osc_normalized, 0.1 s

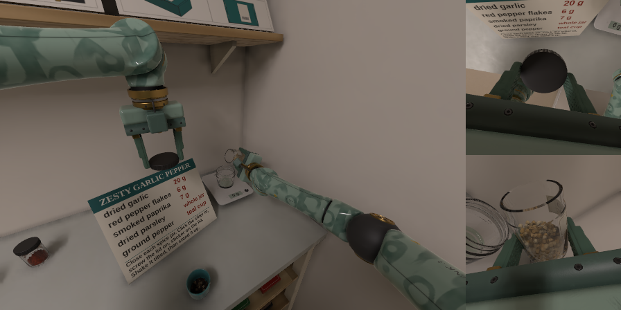R 800 -110 151, 96 28 -6, 18 -40 90, 60. L 526 108 315, 1 0 -100, 39 -92 0, 64. Base. Camera 171 -11 507, 87 -10 -48, -12 -99 0

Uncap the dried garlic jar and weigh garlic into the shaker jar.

[0.026, -0.009, -0.021, -0.103, -0.034, 0.008, 0.09, 0.000, 0.000, 0.000, 0.000, 0.000, 0.000, 0.02, 0.000, 0.000, 0.000]
